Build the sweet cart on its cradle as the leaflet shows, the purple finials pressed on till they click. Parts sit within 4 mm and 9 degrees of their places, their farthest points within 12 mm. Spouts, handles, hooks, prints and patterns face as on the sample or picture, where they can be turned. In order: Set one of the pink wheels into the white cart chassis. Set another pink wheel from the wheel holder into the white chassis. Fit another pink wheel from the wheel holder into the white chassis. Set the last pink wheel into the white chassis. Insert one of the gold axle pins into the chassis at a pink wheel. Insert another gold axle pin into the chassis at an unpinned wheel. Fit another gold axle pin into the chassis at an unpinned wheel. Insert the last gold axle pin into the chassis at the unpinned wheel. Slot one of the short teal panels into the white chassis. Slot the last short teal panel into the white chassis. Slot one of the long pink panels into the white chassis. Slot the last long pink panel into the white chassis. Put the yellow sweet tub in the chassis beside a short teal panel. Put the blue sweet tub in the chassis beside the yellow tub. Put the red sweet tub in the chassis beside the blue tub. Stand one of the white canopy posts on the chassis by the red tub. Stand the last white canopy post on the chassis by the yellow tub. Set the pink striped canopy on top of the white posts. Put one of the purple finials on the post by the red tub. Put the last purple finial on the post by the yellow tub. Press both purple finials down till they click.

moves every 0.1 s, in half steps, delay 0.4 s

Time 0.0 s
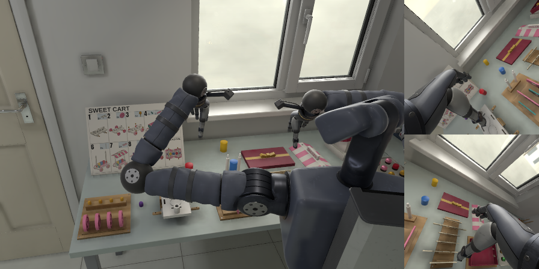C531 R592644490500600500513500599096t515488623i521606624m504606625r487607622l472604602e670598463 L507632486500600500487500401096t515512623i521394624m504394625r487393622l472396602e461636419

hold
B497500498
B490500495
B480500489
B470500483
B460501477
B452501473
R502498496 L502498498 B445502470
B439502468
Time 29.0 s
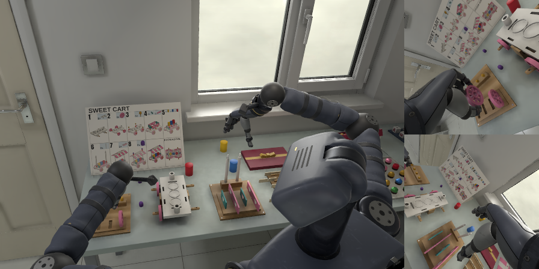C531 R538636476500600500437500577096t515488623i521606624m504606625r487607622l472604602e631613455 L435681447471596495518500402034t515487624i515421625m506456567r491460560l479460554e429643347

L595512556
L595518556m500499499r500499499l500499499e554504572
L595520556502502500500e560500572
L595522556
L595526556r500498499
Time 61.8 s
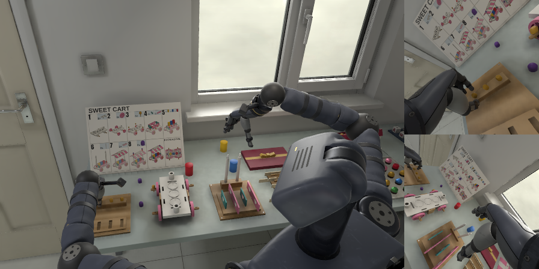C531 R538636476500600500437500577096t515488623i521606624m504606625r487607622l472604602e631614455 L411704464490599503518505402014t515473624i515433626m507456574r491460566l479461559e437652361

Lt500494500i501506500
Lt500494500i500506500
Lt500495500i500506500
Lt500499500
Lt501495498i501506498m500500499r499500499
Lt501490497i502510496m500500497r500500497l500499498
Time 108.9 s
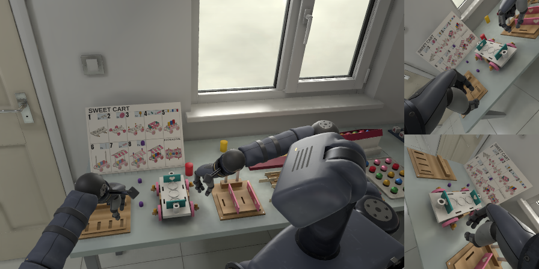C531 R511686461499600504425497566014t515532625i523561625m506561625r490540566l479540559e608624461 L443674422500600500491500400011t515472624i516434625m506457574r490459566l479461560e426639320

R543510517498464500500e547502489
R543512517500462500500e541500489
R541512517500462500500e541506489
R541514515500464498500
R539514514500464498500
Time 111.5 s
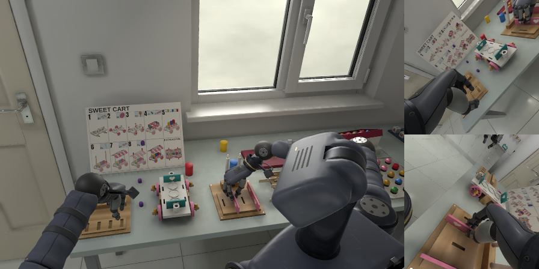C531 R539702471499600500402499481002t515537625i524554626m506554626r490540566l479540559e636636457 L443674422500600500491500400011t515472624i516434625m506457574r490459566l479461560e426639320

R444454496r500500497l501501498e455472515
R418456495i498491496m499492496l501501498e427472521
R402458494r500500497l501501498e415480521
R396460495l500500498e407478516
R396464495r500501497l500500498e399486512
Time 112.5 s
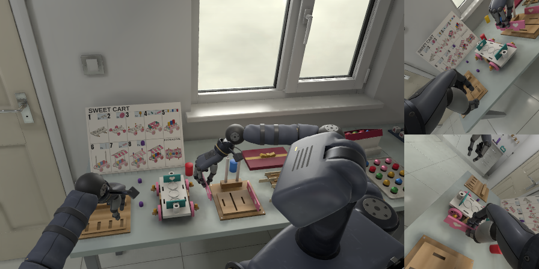C531 R508683470500600500402500481000t515539625i524554626m506555625r490540559l479541553e612628462 L443674422500600500491500400011t515472624i516434625m506457574r490459566l479461560e426639320

R400498496e396504467
R426518495r500502499l500500499e424512471
R456534497
R482544501
R496540504
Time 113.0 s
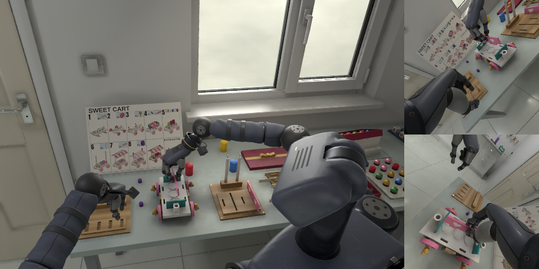C531 R480678469500600499402500482000t515539625i524554626m506555625r490542556l478542552e582627458 L443674422500600500491500400011t515472624i516434625m506457574r490459566l479461560e426639320

R502524500
R500508500
R500500500
hold
hold
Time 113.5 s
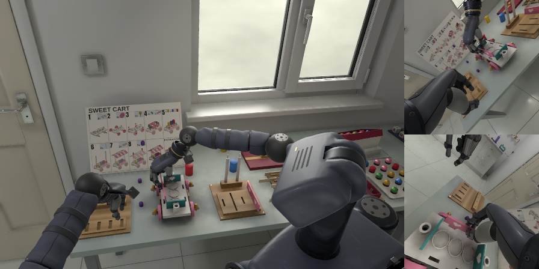C531 R471687468500600499402500482000t515539625i524554626m506555625r490543556l478542551e570632454 L443674422500600500491500400011t515472624i516434625m506457574r490459566l479461560e426639320

hold
R502502500500508506500
R504504500499514510500
R506506500500512506500
R502506500500504502500
R498510500t503517494
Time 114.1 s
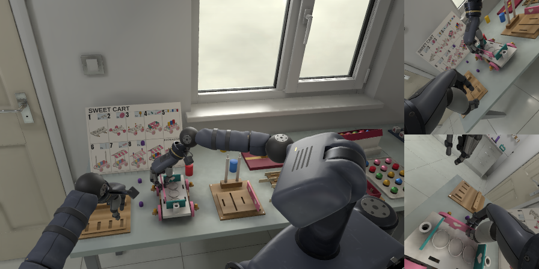C531 R471687468499600500402499483000t515539625i524554626m506555625r490543556l478542551e570633454 L443674422500600500491500400011t515472624i516434625m506457574r490459566l479461560e426639320

R500518500
R502518500
R502514500
R500508500
hold
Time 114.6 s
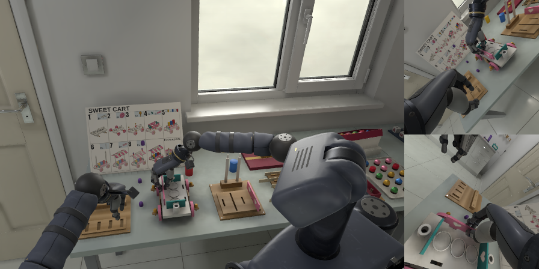C531 R471689468495600500401495489000t515539625i524554626m506555625r490543556l478542551e574633456 L443674422500600500491500400011t515472624i516434625m506457574r490459566l479461560e426639320

hold
Rt502508497i499496498m500496498
Rt501500500i500500501m500499500
Rt500498500i500502500m500502500
Rt500497500i500503500m500503500
Rt500497500i500504499m500504500
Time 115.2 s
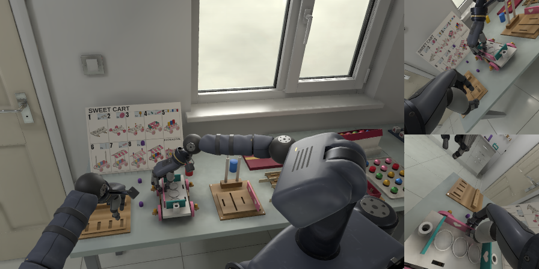C531 R471692468495600500401495489000t515539625i524554626m506555625r490543556l478542551e574635456 L443674422500600500491500400011t515472624i516434625m506457574r490459566l479461560e426639320

R500496500t500493500i500508500m500507500r500499502l500499501
R500478500i499507500m500505500r500496504l501498505
R504460500i499504500r500499505l500499504e504474502
R522454501r500499503l501498504e521466509
R544458503t500500499r500501505l501499504e543468517
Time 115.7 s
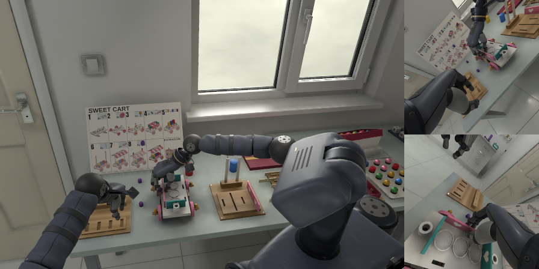C531 R471692468496600500401496489006t515536625i525557626m507558626r490543556l478542551e573635456 L443674422500600500491500400011t515472624i516434625m506457574r490459566l479461560e426639320

R572472505500498498500l501499504e571478522
R596486508l500501503e595484524
R606496509498498498500r500500502l500500502e601492520
R608506507498496498500l500500501e605496513
R608510507e604498507
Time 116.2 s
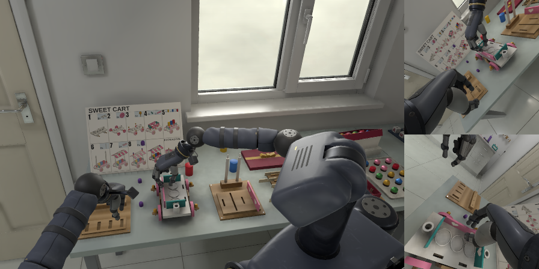C531 R476683469495600500401495489018t515530625i524563626m507563626r490541561l479539556e579629457 L443674422500600500491500400011t515472624i516434625m506457574r490459566l479461560e426639320

R608514509500496498500r500499501
R608516509
R606518509500498496500
R604518509e593510482
R604520507498496498500e588510477
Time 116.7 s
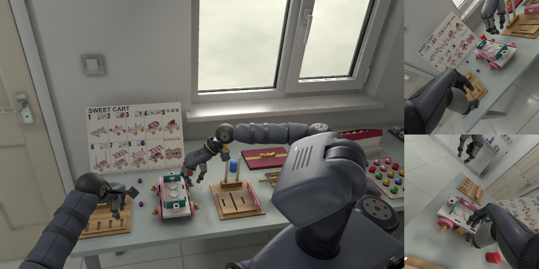C531 R503683471496600500401496486017t515531624i524563626m507563626r490541565l478539560e606627462 L443674422500600500491500400011t515472624i516434625m506457574r490459566l479461560e426639320

R606522507498496498500e588514471
R606524507e582512467
R600526506500498498500
R590530508500496498500
R566534504
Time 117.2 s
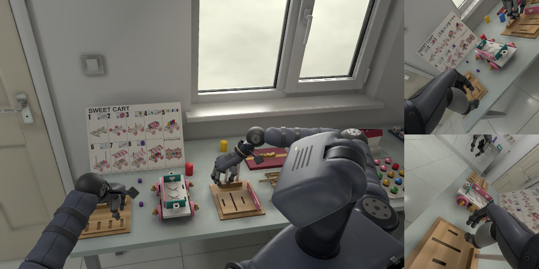C531 R532687473498600500401498484017t515531624i524563626m507563626r490540566l478539560e632630458 L443674422500600500491500400011t515472624i516434625m506457574r490459566l479461560e426639320

R540538503500498498500
R518536503
R504532502
R498520500
hold
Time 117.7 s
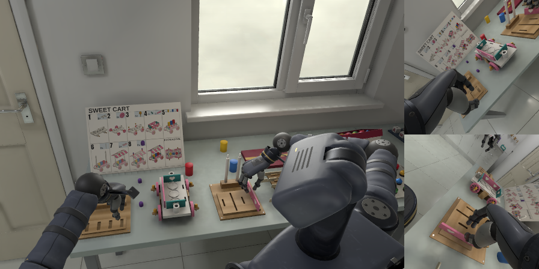C531 R557695474499600500402499482017t515531624i524563626m507563626r490540566l478539560e651634449 L443674422500600500491500400011t515472624i516434625m506457574r490459566l479461560e426639320

hold
hold
Rt500504501i500493500m500494500
hold
Rt500505500i500493499
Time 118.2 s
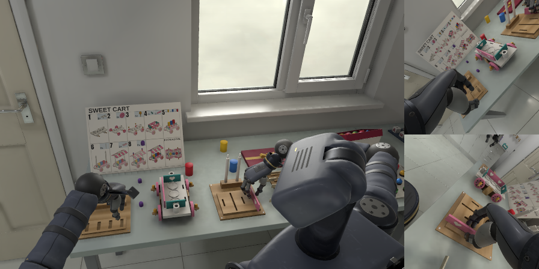C531 R559702475500600500402500481017t515531624i524563626m507563626r490540566l478539560e651637449 L443674422500600500491500400011t515472624i516434625m506457574r490459566l479461560e426639320

Rt500507499i500493499m500494499
Rt500507500i500494500m500494500
Rt500505500
Rt500503499i499498499m500499500
Rt501509496i498496497m499497497r500500498l500501498
Rt502514494i498494496m499495496r500500497l501500497
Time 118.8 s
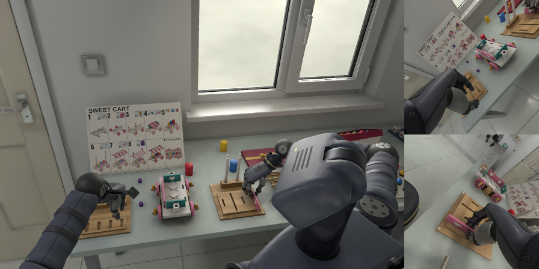C531 R559702475500600500402500481005t515536625i524555625m507557625r490540566l478539560e651637449 L443674422500600500491500400011t515472624i516434625m506457574r490459566l479461560e426639320

R502498500t502516494l501501497
R500482500i498492497m500494498r500500497l501501497
R494464500i498491497m500493497r500500497
R472456498l500500498
R446458497r500500497l500500498e460480524
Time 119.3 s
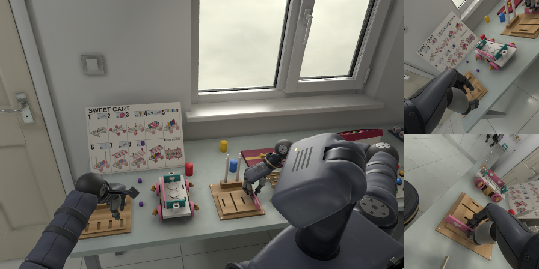C531 R559702475500600500402500481001t515538624i524553626m506554625r490540564l478539558e651637449 L443674422500600500491500400011t515472624i516434625m506457574r490459566l479461560e426639320

R420462497e438476534
R402464496500502500500r500501497l500501498e424476537
R396468495
R394470495
R394474495r499501498l500501498
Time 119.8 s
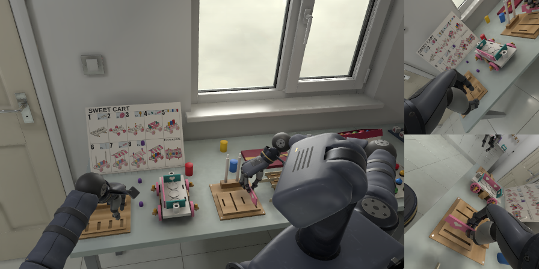C531 R553694474500600500402500481000t515538624i524553626m507554625r490540560l479540554e648634451 L443674422500600500491500400011t515472624i516434625m506457574r490459566l479461560e426639320

R394476495e403482520
R394476495
R394478495r500502499
R396484493
R404492494e406494494
